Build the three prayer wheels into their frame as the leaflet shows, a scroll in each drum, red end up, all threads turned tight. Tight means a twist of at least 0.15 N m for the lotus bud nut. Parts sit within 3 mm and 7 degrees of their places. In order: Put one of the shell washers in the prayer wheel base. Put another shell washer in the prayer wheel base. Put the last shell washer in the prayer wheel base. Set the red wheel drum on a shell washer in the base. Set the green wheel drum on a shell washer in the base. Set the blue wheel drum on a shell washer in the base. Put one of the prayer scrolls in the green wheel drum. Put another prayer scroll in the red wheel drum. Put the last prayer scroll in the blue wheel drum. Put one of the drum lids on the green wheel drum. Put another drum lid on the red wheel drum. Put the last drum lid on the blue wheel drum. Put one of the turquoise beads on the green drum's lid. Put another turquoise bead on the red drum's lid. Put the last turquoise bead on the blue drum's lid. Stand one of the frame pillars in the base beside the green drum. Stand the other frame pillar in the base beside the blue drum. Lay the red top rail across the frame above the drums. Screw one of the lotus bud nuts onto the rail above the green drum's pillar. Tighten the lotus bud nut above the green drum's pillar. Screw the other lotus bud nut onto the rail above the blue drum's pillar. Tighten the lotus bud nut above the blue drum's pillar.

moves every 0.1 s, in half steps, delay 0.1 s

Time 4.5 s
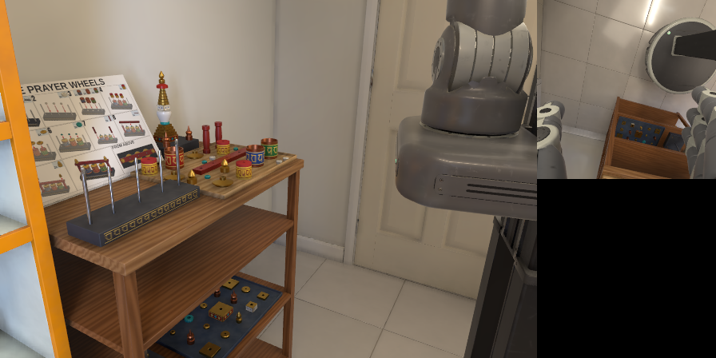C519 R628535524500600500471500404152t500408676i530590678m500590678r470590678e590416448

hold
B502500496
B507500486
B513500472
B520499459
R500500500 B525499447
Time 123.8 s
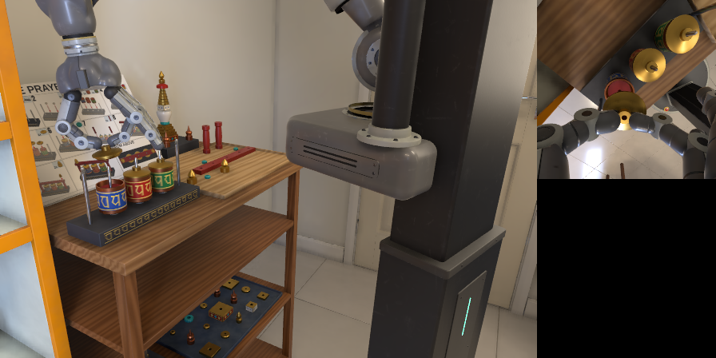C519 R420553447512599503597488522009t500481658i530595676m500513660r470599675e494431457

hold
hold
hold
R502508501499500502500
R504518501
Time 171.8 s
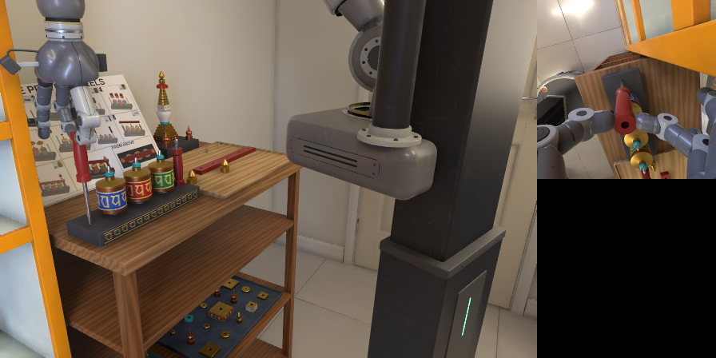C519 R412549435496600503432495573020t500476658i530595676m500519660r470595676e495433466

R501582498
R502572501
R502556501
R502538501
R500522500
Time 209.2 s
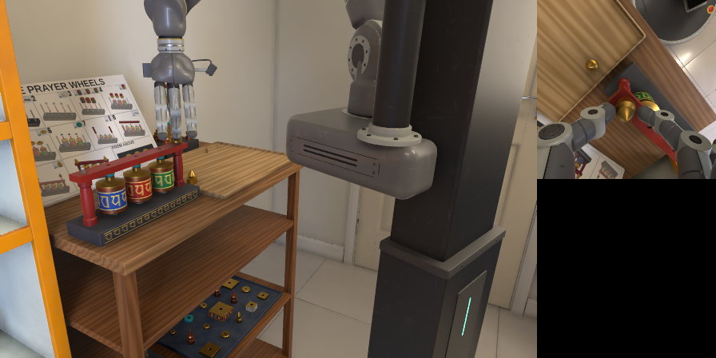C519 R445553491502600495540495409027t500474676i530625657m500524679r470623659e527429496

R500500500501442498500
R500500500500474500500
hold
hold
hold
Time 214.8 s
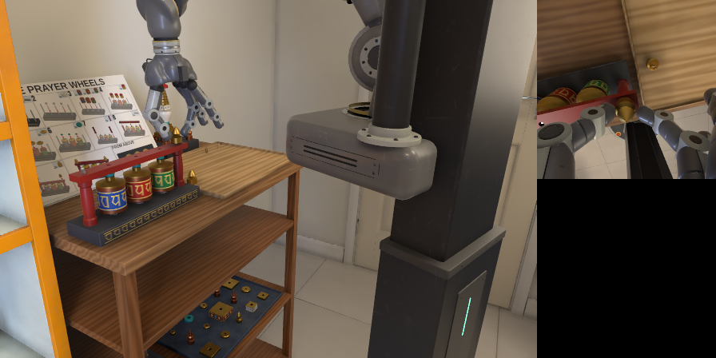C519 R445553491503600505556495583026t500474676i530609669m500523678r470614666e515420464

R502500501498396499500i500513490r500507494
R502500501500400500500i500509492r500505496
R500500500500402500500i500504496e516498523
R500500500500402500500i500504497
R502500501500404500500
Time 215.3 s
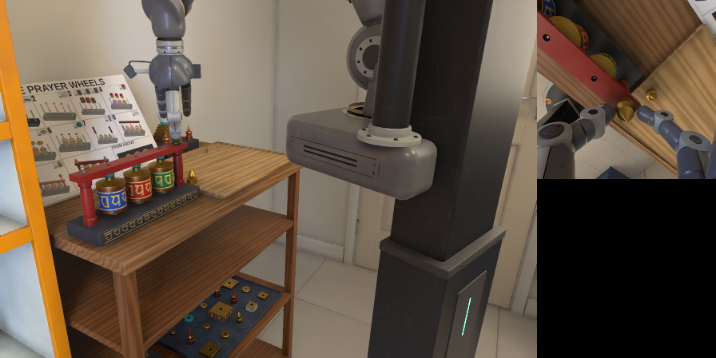C519 R445553491498600505462494592026t500474676i530620661m500523678r470624658e519419469

R500500500498404499500r500501499
R500500500498402499500i500502499r500502498
R500500500500402500500
R502500501500404500500
R502498501500404500500
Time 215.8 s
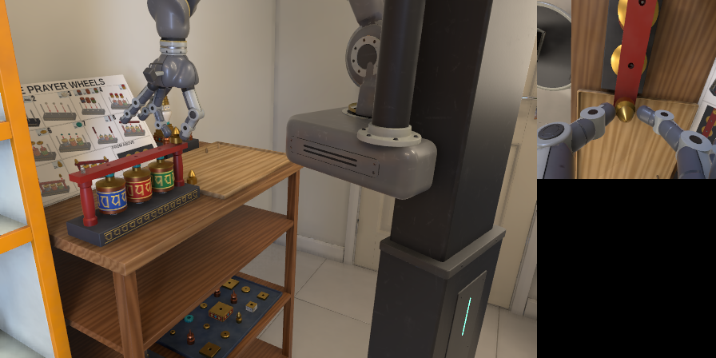C519 R445553491495600502403495523026t500474676i530625657m500523678r470623659e523420476

R499500502498402499500
R500500500498402499500e510514540
R500500500500402500500
R500500500500400500500
R500500500500400500500
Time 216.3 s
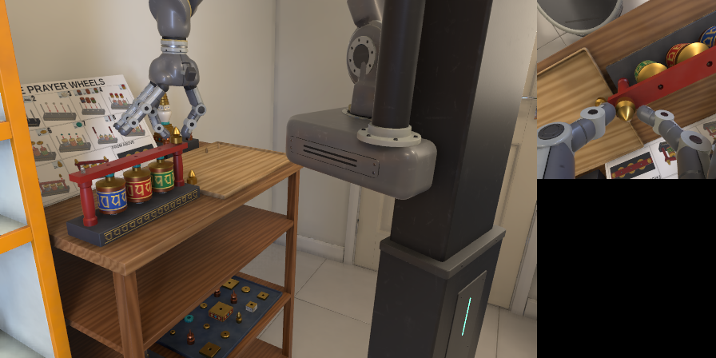C519 R445553491496600497425495434026t500474676i530624658m500523678r470623659e525423486

R499502502500400500500
R500500500500398500500
R500500500500398500500
R500500500500398500500
R500500500501406498500e501522534
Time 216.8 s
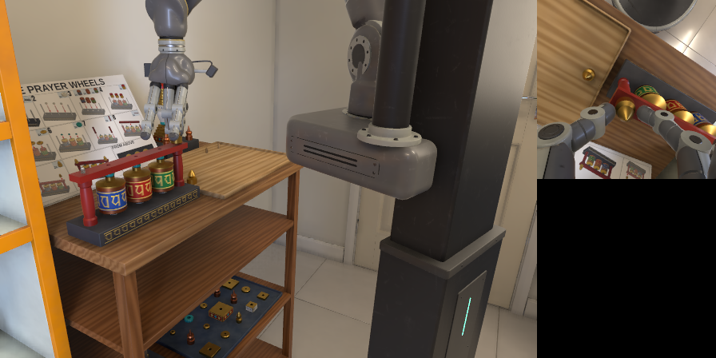C519 R445553491500600495514495401026t500474676i530624658m500523678r470623659e526429495

R500500500501418498500
R500502500500442500500
R500502500500474500500
R500500500
hold
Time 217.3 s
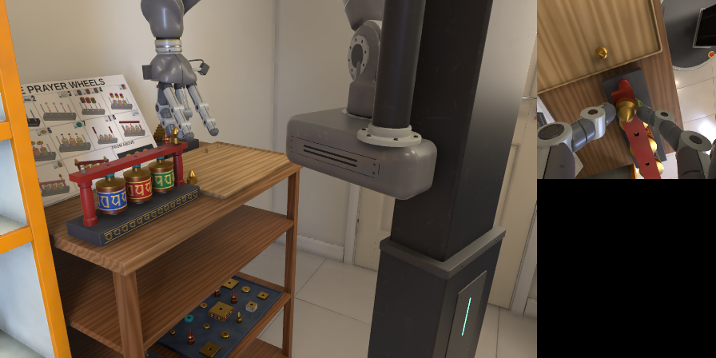C519 R445553491503600496563495423026t500474676i530624658m500523678r470623659e526432500

hold
R501498498500504500500t500505500m500495500r500502498
R501498498500508500500
R500500500500510500500t500505500m500495500
R500500500500516500500t500499500m500495500
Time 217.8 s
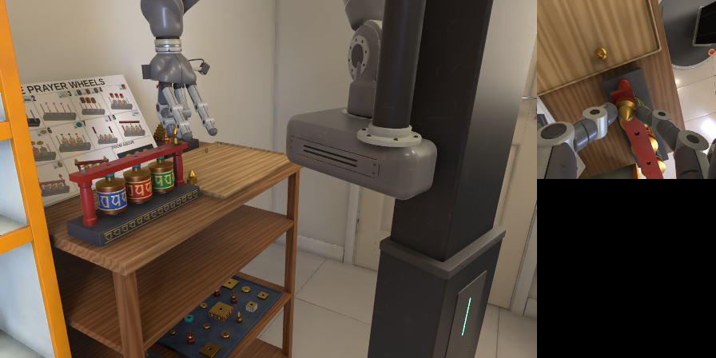C519 R445553491503600496559495420020t500477676i530624658m500520678r470622659e526431499

R502500501500540500500t500503499m500496499
R503500499500564500500t500507498i500498502m500489496r500499500
R501500498500584500500t500512496i500494505m500484493r500496503e492474457
R500500500500598500500t500512496i500490508m500483493r500493506
R500498500500602500500t500512496i500491507m500483493r500494505
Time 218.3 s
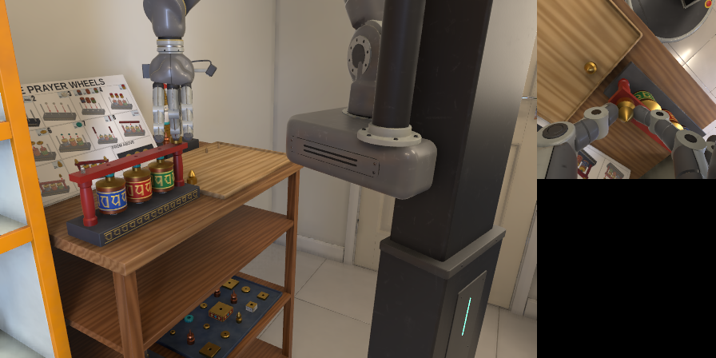C519 R445553491500600495498495400016t500478676i530618662m500517678r470615665e525426491

R500498500499602502500i500492506r500495503
R500500500499602502500i500492505r500496503
R500498500500600500500i500492505r500498502
R500498500500600500500i500492505
R500500500500598500500i500492505
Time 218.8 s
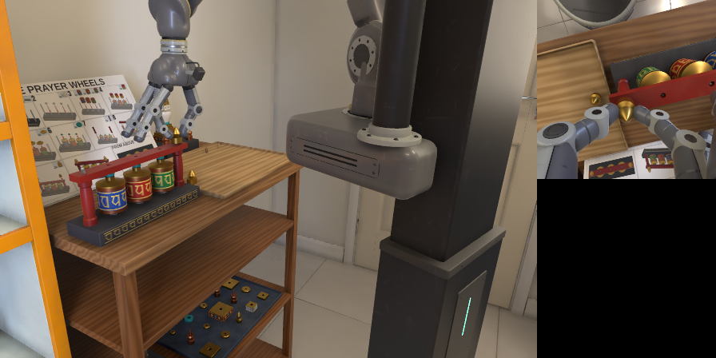C519 R445553491496600497421495438016t500479676i530607670m500518678r470608670e524423483

R500498500500598500500i500493504r500498501
R500498500500598500500i500496502r500496502
R500498500502598501500
R500498500502598501500i500498501r500495502
R500498500500598500500i500498501r500495503
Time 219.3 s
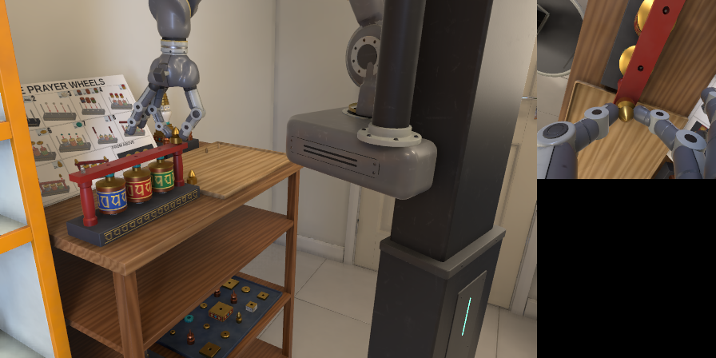C519 R445553491495600502407495537016t500479676i530600675m500518678r470603672e521419472

R500498500500600500500r500494503
R500498500500600500500
R500498500500598500500
R502498501500598500500i500499500r500497501
R502500501502598501500
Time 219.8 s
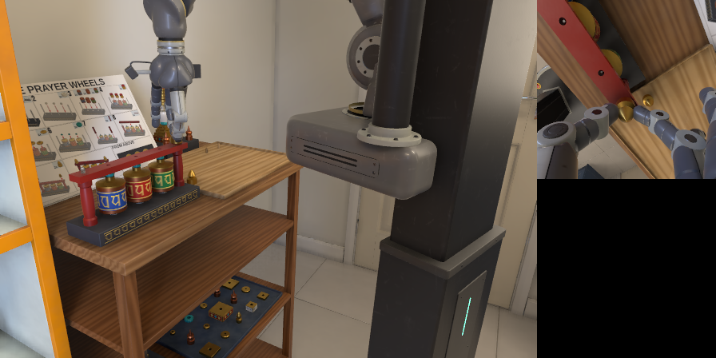C519 R445553491499600504468495595016t500479676i530598675m500518678r470598675e518419467

R500500500502600501500i500498500r500497501
R500498500500602500500i500497501
R500498500500604500500
R500500500500606500500
R500498500500608500500
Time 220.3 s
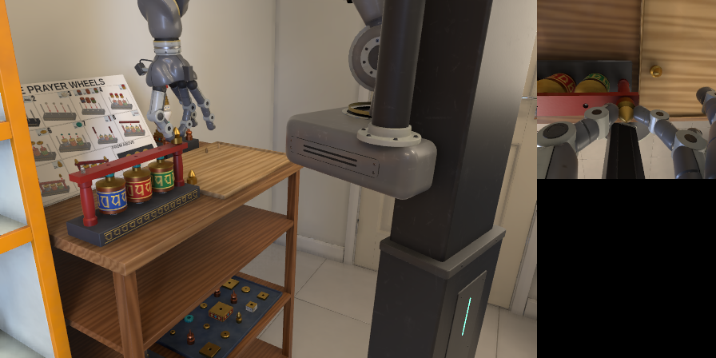C519 R445553491503600503570495571016t500479676i530595676m500518678r470594676e513420462

R500498500500608500500e490504493
R501500498500610500500
R503498499500612500500
R500498500501604498500
R500500500501588498500
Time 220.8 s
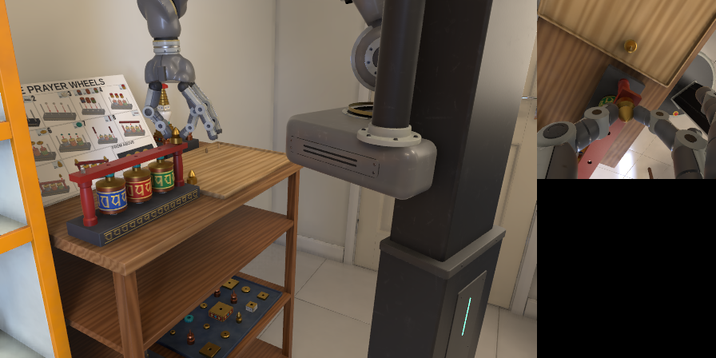C519 R445553491505600499599495484016t500479676i530594676m500518678r470594676e511421459

R501500498500562500500
R501498498500530500500
hold
hold
R500498500500484500500t500509497m500486495
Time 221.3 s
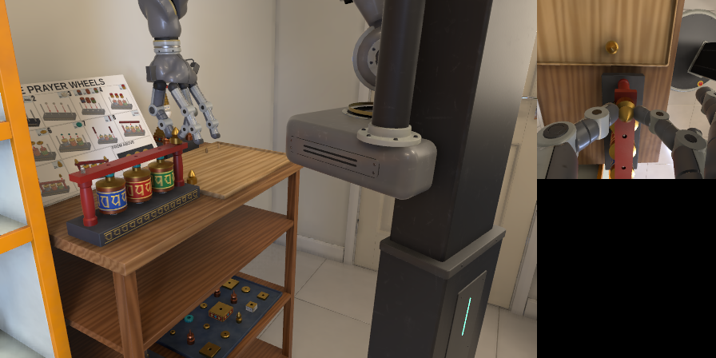C519 R445553491505600497585495448016t500479676i530594676m500518678r470594676e510421457

R500500500500464500500t500504499m500495498
R501500498500432500500t500499500m500501500
R501498498500406500500t500498500m500502500
R501500498500394500500t500497500m500503500
R500500500500392500500t500496500m500503500
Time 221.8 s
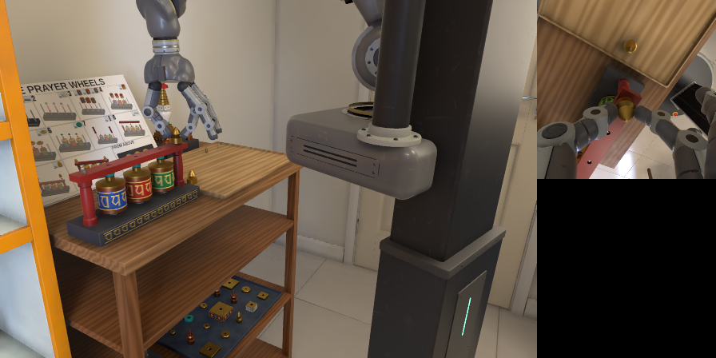C519 R445553491505600501599495515021t500476676i530594676m500520678r470594676e511421459

R501500503500392500500
R502500501500392500500t500498500i500511494m500502500r500511494
R500500500500392500500i500517491m500502500r500519489
R500498500500394500500i500517491r500520488
R500500500498396499500i500516490r500518488e516498523
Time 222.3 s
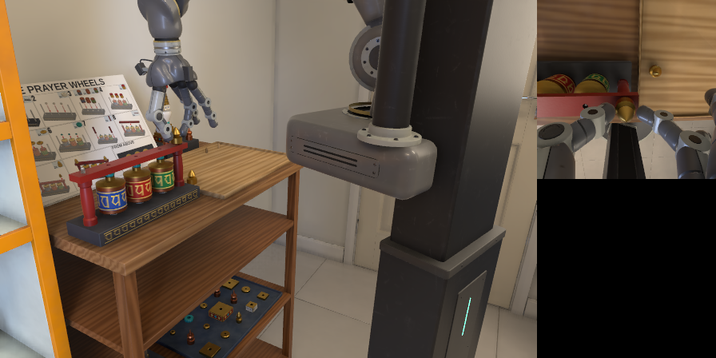C519 R445553491502600505536494593027t500473676i530609669m500524678r470610668e515420463

R500500500498396499500i500514489r500513491
R502500501500398500500i500511491r500508494
R500500500500400500500i500507494r500504496
R500500500500402500500
R502500501498404499500r500504496
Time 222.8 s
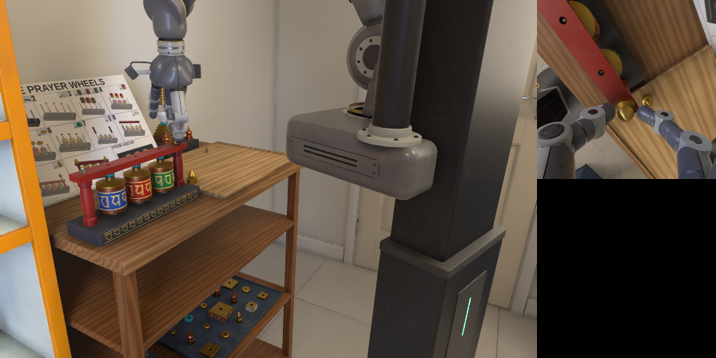C519 R445553491497600505442494582027t500474676i530624658m500524678r470620661e519419468

R502500501498404499500r500505496
R500500500500406500500
R500500500500406500500r500505496
R500500500500404500500r500502498
R499500502500402500500
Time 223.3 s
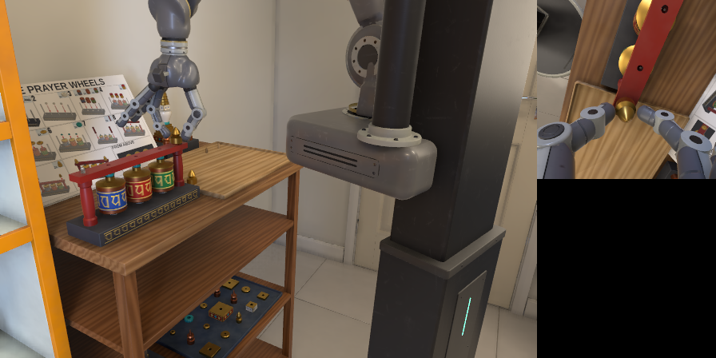C519 R445553491495600500400495503027t500474676i530624657m500524678r470624657e522420475

R499498502500402500500e513510539
R500500500498402499500r500502498
R502500501498402499500
R503500499500402500500
R500500500500400500500
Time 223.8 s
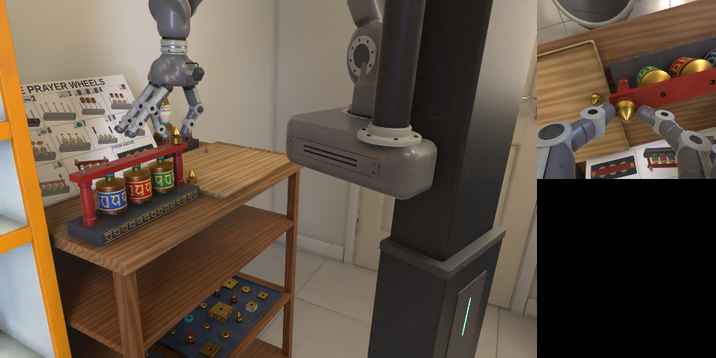C519 R445553491497600496440495420027t500474676i530624657m500524678r470623659e525423485

R500500500500426500500
R499500502500470500500
hold
hold
Rt500502500m500498500r500502498
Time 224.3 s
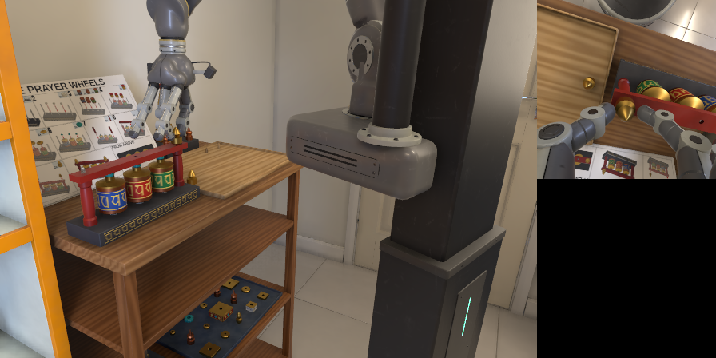C519 R445553491498600495470495405027t500474676i530624657m500524678r470623659e525425488

R500500500500502500500t500506500m500494500
R500500500500506500500
R500500500500510500500t500506500m500494500
R501500498500516500500t500500499m500498500
R501500498500540500500t500505498i500499501m500493497r500502498
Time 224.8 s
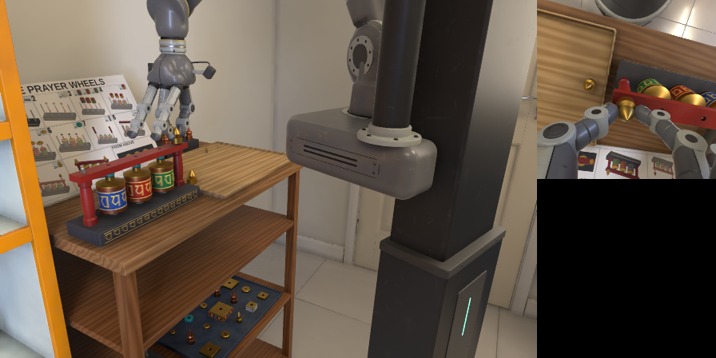C519 R445553491498600495463495407019t500478677i530624657m500520679r470622660e525424487

R501500498500564500500t500509496i500493506m500486494r500498501
R500500500500584500500t500513495m500482492r500494505
R500500500500596500500i500492506r500492506
R500498500500598500500i500492506r500494504
R500498500500598500500i500492506r500496503
